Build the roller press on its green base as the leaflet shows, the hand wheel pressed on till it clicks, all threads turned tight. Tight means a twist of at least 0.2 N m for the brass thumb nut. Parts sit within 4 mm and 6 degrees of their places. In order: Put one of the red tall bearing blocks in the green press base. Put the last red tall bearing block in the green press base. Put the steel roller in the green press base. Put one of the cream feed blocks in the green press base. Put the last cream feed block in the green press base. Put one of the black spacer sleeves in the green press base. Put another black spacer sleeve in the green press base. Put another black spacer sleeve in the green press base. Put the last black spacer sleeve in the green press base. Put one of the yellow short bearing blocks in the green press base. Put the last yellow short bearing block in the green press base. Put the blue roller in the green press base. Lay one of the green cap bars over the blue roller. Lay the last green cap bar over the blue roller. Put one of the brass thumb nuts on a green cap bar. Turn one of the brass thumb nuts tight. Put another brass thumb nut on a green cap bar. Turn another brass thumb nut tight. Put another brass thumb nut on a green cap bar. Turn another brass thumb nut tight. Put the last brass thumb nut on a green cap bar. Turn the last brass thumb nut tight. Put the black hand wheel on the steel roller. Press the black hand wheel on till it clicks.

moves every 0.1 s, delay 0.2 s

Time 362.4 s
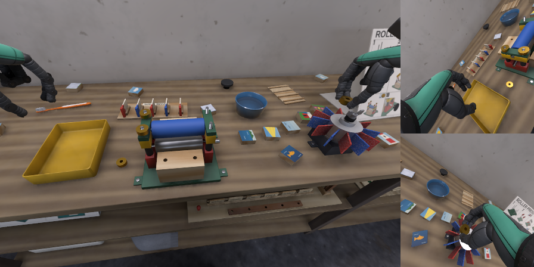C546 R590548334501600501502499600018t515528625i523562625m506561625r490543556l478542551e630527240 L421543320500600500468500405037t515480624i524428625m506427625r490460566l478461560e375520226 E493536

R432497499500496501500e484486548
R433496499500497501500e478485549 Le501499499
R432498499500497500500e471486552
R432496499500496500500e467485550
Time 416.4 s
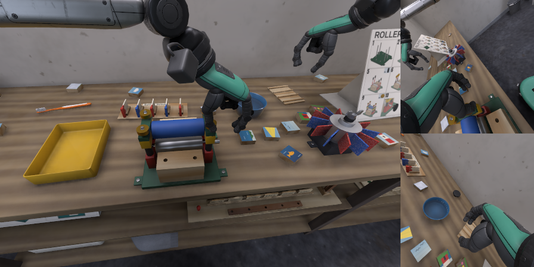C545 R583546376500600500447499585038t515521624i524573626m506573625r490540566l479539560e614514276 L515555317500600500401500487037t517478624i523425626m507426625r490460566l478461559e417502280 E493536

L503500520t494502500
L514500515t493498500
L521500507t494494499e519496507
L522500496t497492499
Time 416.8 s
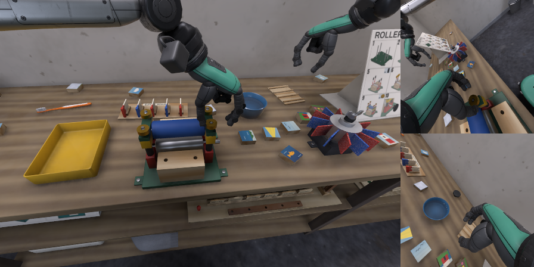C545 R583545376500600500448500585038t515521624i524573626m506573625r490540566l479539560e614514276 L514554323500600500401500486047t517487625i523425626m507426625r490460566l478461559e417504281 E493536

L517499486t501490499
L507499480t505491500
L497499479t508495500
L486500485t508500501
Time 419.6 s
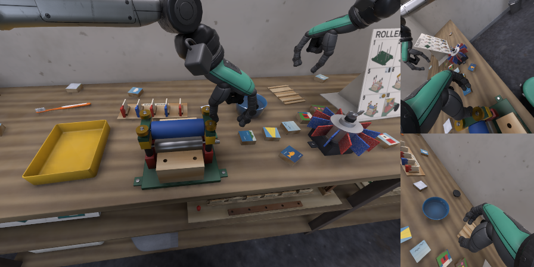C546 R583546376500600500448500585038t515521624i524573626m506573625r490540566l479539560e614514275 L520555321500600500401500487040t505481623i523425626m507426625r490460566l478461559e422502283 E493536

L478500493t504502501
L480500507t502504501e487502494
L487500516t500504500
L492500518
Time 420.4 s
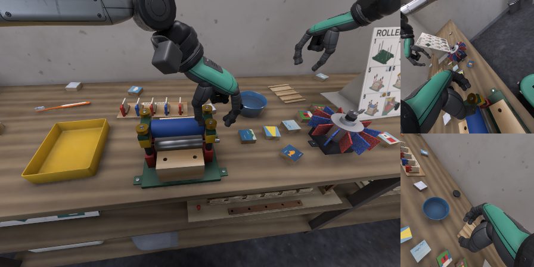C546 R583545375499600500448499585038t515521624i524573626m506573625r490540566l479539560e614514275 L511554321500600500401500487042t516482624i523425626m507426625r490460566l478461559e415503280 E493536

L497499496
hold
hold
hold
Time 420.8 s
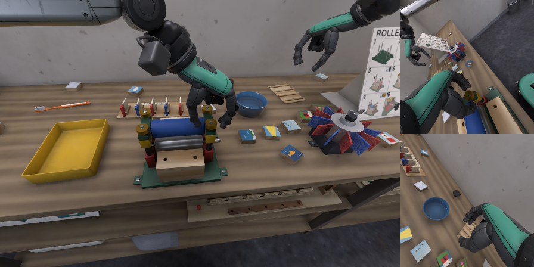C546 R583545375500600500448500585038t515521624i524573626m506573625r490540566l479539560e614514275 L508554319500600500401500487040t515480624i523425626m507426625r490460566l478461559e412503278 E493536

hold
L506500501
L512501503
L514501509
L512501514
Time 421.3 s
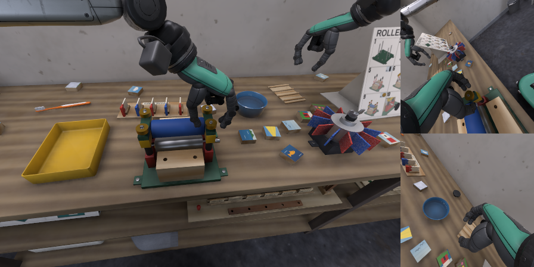C546 R583545375500600500448500585038t515521624i524573626m506573625r490540566l479539560e614514275 L509554319500600500401500487040t515480624i523425626m507426625r490460566l478461559e412503278 E493536

L516500512e519499509
L521500505t500494500e519496507
L521499495t501492500
L517500486t504491500
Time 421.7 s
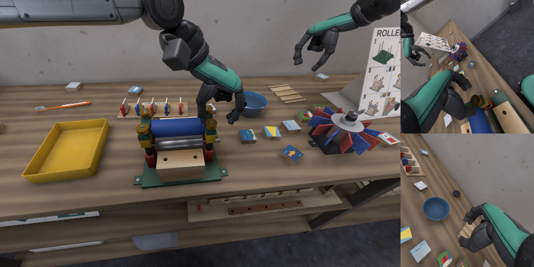C546 R583545375500600500448500585038t515521624i524573626m506573625r490540566l479539560e614513275 L514554323500600500401500487046t515486625i523425626m507426625r490460566l478461559e419503282 E493536

L507499480t507492500
L495500478t507496500
L485499485t502501500
L480499494t499503500
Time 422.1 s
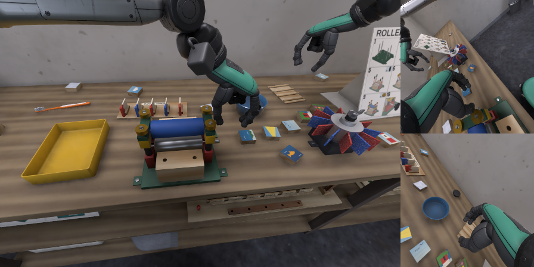C546 R583545375499600500448500585038t515521624i524573626m506573625r490540566l479539560e614514275 L521555320499600500401499487038t514478624i523425626m507426625r490460566l478461559e422502282 E493536

L482500505t499504500e488502495
L487500513t498504500e496502499
L495500519t496504500
L503500520t493503500
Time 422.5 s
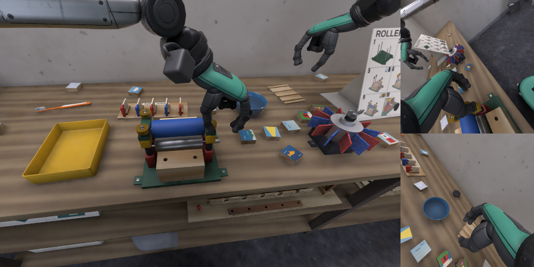C546 R583545375500600500448500585038t515521624i524573626m506573625r490540566l479539560e614514275 L514555317500600500401500487037t518478624i523425626m507426625r490460566l478461559e416502280 E493536

L513501516t492498500
L520500508t494494499
L522500496t497491499
L519498487t501490499
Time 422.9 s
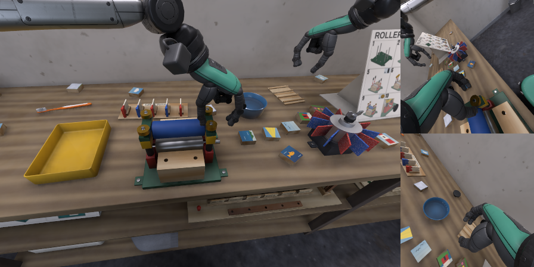C545 R583546376500600500448500585038t515521624i524573626m506573625r490540566l479539560e614514276 L514555324500600500401500486048t514488625i523425626m507426625r490460566l478461559e419504282 E493536

L514493488t504494500
L506488494t506497500
L477486497t504501501e482494490
L452490494t502502501e459497479
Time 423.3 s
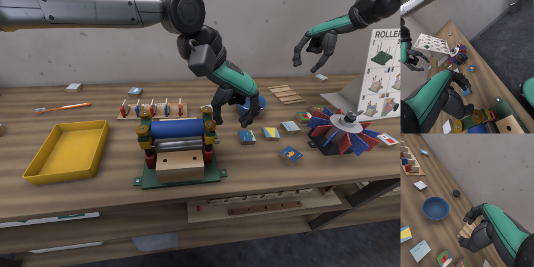C546 R583546376499600500448500585038t515521624i524573626m506573625r490540566l479539560e614514275 L521555322499600500401499487039t510479624i523425626m507426625r490460566l478461559e423503283 E493536

L458502495
L481514497
L498513499
hold
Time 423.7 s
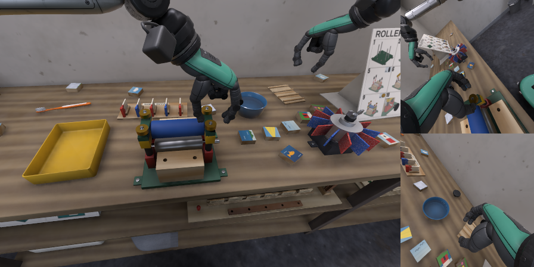C546 R583545375500600500448500585038t515521624i524573626m506573625r490540566l479539560e614514276 L509551319500600500401500486040t515480625i523425626m507425625r490460566l478461559e413501278 E493536

L501501500
hold
hold
hold
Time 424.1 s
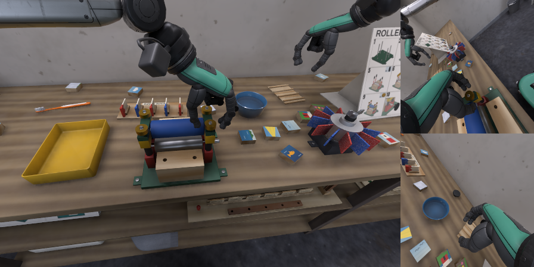C546 R583545375499600500448500585038t515521624i524573626m506573625r490540566l479539560e614514275 L508554319500600500401500487040t515480625i523425626m507425625r490460566l478461559e411503278 E493536

L501500500500488500500
L501500500500475500500
L500499499501464500500e505459480
L500499498501458501500
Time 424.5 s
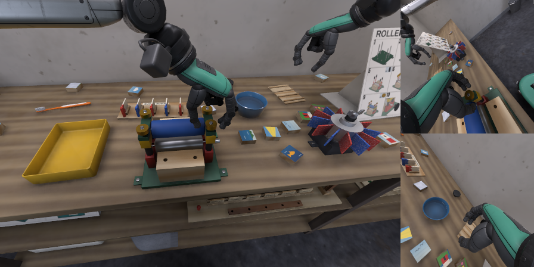C546 R583545375500600500448500585038t515521624i524573626m506573625r490540566l479539560e614514275 L508555319500600500402500481040t515480625i523425626m507425625r490460566l478461559e411502277 E493536

L501498498501454501500
L501499499501453500500
L501499500501451500500e535470488
L501500501501450500500e533486500
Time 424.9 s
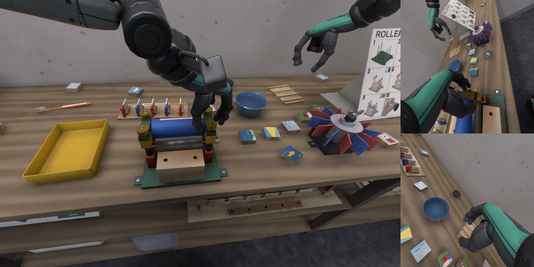C546 R583545376500600500447500585038t515521624i524573626m506573625r490540566l479539560e614514275 L508555319499600500422499438040t515480625i523425626m507425625r490460566l478461559e417483269 E493536

L501499501501450499500e529502514
L501498500501450499500e528512522
L501499499500450500500
L501501499500451500500
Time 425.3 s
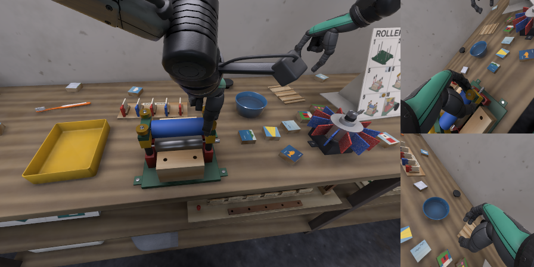C546 R583545375500600500448500585038t515521624i524573626m506573625r490540566l479539560e614514275 L508555319499600500478500402040t515480625i523425626m507425625r490460566l478461559e430476267 E493536

L502500498500457501500
L502500498500465501500
L501500498499478500500e518507507
hold
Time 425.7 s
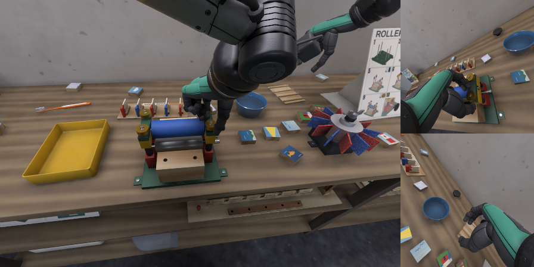C546 R583545375500600500448500585038t515521624i524573626m506573625r490540566l479539560e614514275 L508555320500600501546501411040t515480625i523425626m507425625r490460566l478461559e445478272 E493536

hold
L500500500500500500500
Lt500497500i500503500m500501500
L501500501t500492500i500508500m500507500
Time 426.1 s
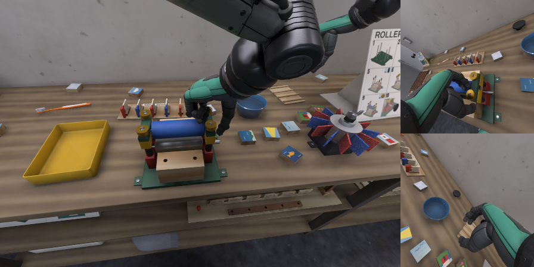C546 R583546376500600500448500585038t515521624i524573626m506573625r490540566l479539560e614514275 L509555319500600500567500426040t515480625i523425626m507425625r490460566l478461559e450480274 E493536

L502501502t500488500i500512500m500512500e500506505
L502501502t500494500i500506500m500511500e500508506
Lt500495500i500506500m500505500
Lt502487495i499508497m499506497r500500499
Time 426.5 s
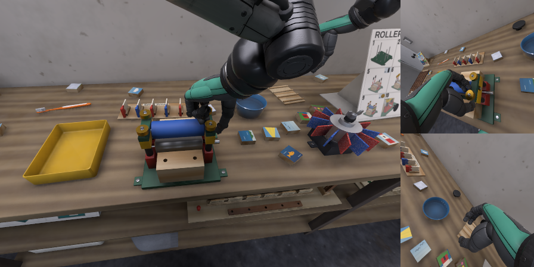C546 R583546376500600500448500585038t515521624i524573626m506573625r490540566l479539560e614514275 L509555320500600500567500426030t515475625i523431626m507429625r490460566l478461559e450481275 E493536

L501500499t504469487i498516494m499513493r500500497l501500498
Lt505463481i497519492m499517491
Lt503472489i498514495m500513495r500500497l501499497
Lt502476490m500512495r500500497
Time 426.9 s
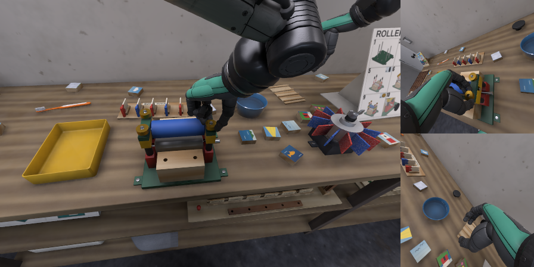C546 R583545375500600500448500585038t515521624i524573626m506573625r490540566l479539560e614514275 L510555320500600500567500426018t515469624i523437625m506435625r490460565l479461559e450482276 E493536

L500499499500501500500t501477491i499513495r500500497l500500498
L500499499500509500500t500479492i498512496m499511495r500500497l500500498e490503503
L500499500500520500500t500481493i498511497m499510496r500500497l500500498
L500499500500533500500t500482494i498510497l500499498
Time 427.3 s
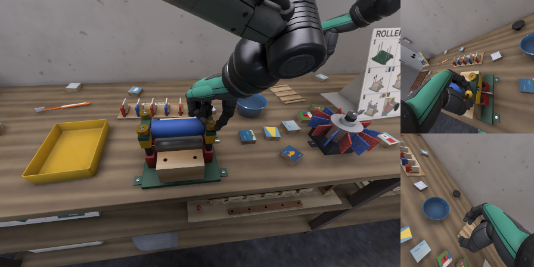C546 R583545375500600500448500585038t515521624i524573626m506573625r490540566l479539560e614514275 L510555320500600500567500426017t516468624i524437625m507435625r490460561l479460555e450482276 E493536

L499499500500542500500t500483494r500499498l500499498
L499499500500546500500i499509497m500509496l500499498e454506496
L499499501500547500500t501481493r499499498
L499499501499548500500t501477491i499511496m500511495r499499499l500499499e454517497
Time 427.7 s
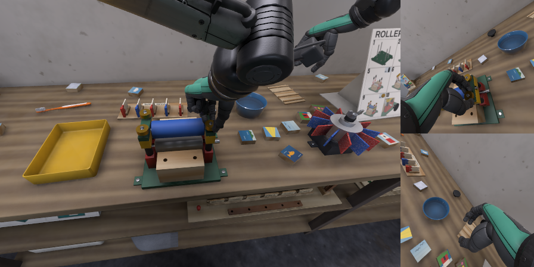C546 R583545376499600500447500585038t515521624i524573626m506573625r490540566l479539560e614514276 L510555320499600500531500405018t515469624i523437625m506435625r491460558l479459553e438483276 E493536

L498499502499548499500t502471488i498513495m500513494
L499500502499547499500t503467485i497515494m499515493r500498499e463525499
L499500502500547499500t503466485
L499500503500548500500t503467485
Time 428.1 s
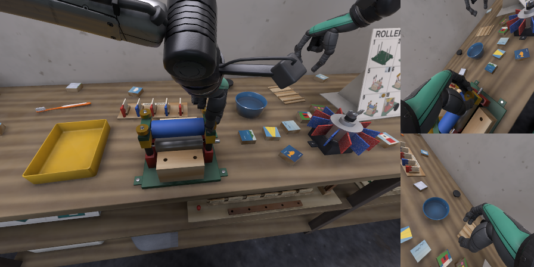C546 R583545376499600500447499585038t515521624i524573626m506573625r490540566l479539560e614514275 L509555319499600500464499407017t515469624i524439625m506436624r490459557l478458551e420490275 E493536

L499500503499548500500m500514494
L499500503499548499500t501469487i499514495m500513495
L500500503499548499500t500470487i499513495m500512495
L500500503499548499500t500472488m500511495e516531518
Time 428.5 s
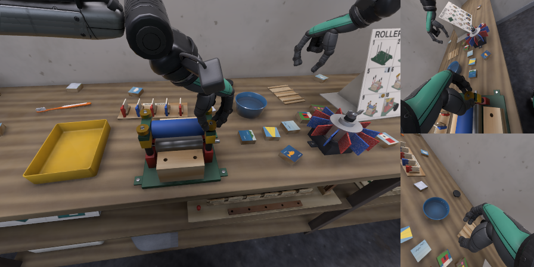C546 R583545376500600500448499585038t515521624i524573626m506573625r490540566l479539560e614514276 L509555319499600501414499449016t516469624i523438625m505437624r490457556l478458551e411503278 E493536

L501500503498548500500t499474489i498511496
L501500503498548500500t499475490m501510496
L502500503498548499500i498511496e539514518
L502500502499548499500t498476490m500510496
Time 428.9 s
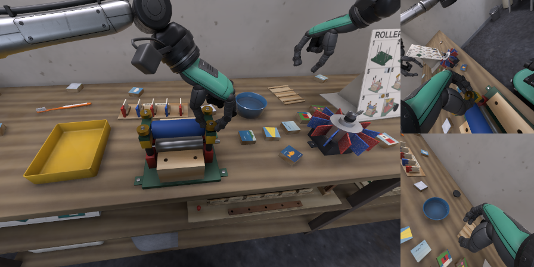C545 R583545376500600500448499585038t515521624i524573626m506573625r490540566l479539560e614514276 L509556320499600501401499514017t516469624i524438625m505436624r490457556l478458551e415516284 E493536

L503500501499548500500e548499513
L503500501499542500500
L503500500499534501500t498473489i497514496m499513495
L503500500499521501500t498471487i497515494m499513494
